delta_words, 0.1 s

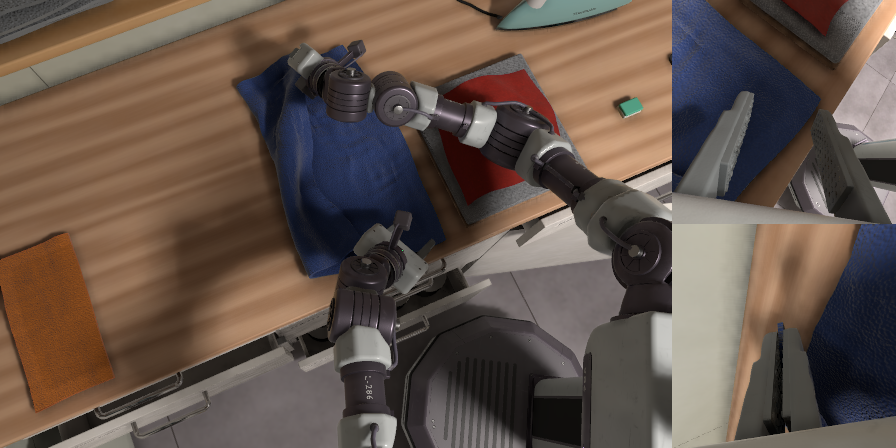R -78 1059 634, -44 58 69, 63 75 -22, 3. L 144 1042 269, 47 70 54, 75 0 -66, 50. Camera 1097, 0 96 27, 100 0 0

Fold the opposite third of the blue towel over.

R right 2 up 3 away 2 tipaway 0 open 40 L right 0
